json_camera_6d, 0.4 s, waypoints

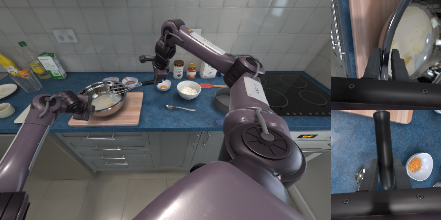R -53 -158 718, -26 43 86, -22 -90 38, 22. L -385 7 688, -17 17 97, 8 -98 19, 16. Camera 609, 0 -70 -72
{"right": {"position": [-0.053, -0.158, 0.718], "rotation": [-0.940, 0.087, -0.331, -0.217, -0.900, 0.378], "gripper": 0.022}, "left": {"position": [-0.385, 0.007, 0.688], "rotation": [-0.983, -0.105, -0.149, 0.076, -0.979, 0.187], "gripper": 0.016}}

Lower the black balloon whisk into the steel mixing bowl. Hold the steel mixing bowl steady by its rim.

{"right": {"position": [-0.145, -0.186, 0.744], "rotation": [-0.900, 0.316, -0.301, -0.399, -0.875, 0.274], "gripper": 0.000}, "left": {"position": [-0.386, 0.008, 0.688], "rotation": [-0.984, -0.102, -0.149, 0.072, -0.979, 0.192], "gripper": 0.000}}
